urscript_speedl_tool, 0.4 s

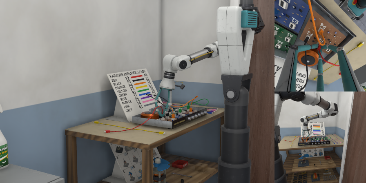R 135 450 2163, -17 99 -2, -48 -10 -87, 2, tips 0 -14 197, 3 2 198, -4 2 198. Base. Camera 1345, 0 15 99, 100 0 0

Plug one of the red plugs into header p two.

speedl(in_tool([0.001, -0.002, 0.011, 0.00, 0.00, 0.00]), a=5)
rq_move(192)
set_thumb([0.000, 0.000, 0.000])
set_index([0.000, 0.000, 0.000])
set_middle([0.000, 0.000, 0.000])
set_base([0.000, 0.000, 0.000])
